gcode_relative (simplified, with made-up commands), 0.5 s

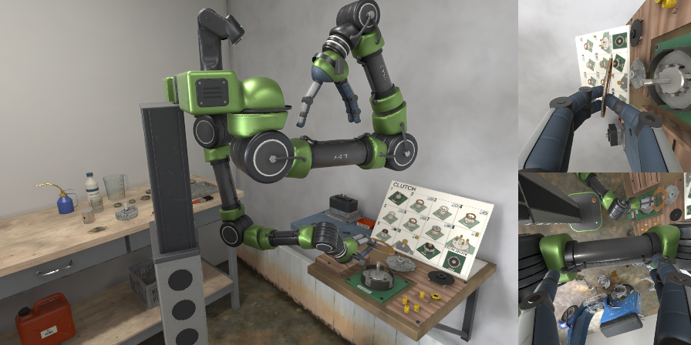R 261 -220 1487, 0 0 -100, 100 0 0, 126, tips 0 -75 146, 12 74 147, -12 74 147. L 545 -64 1005, 98 13 -13, -14 12 -98, 0, tips 0 7 144, 12 -7 146, -12 -7 146. Base. Camera -168 -888 1576, 33 90 -27, 93 -35 -4

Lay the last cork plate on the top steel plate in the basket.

T1 G91 G1 X0.1 Y-0.7 Z-0.1
T2 G91 G1 X-3.5 Y-9.5 Z-23.7 A-4.6 B0.7 C5.4 S0.0
T2 M100 (thumb) 0.0 1.1 1.0
